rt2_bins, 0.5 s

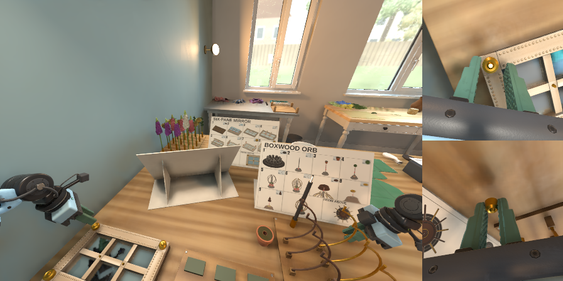R 368 -573 27, 28 31 -91, -74 68 0, 15. L 635 302 84, 18 -28 -94, -85 -52 0, 30. Base. Head -15 28. Camera 205 -24 565, 85 -23 -47, -26 -97 0

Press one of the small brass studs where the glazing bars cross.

0 141 122 211 134 125 123 255 128 128 128 128 128 128 186 128 128 128 128 128
